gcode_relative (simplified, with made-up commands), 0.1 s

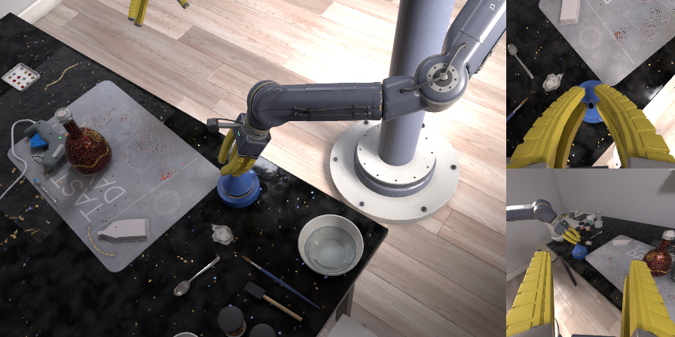R 560 -490 1051, 64 72 -26, 68 -69 -25, 110. L 749 -134 865, 41 -35 -85, -65 -76 0, 13. Camera 1168 433 1888, -37 -42 -83, -61 78 -12

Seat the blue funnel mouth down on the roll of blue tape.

T2 G91 G1 X0.4 Y0.8 Z-2.2 A0.0 B0.0 C0.0 S41.7
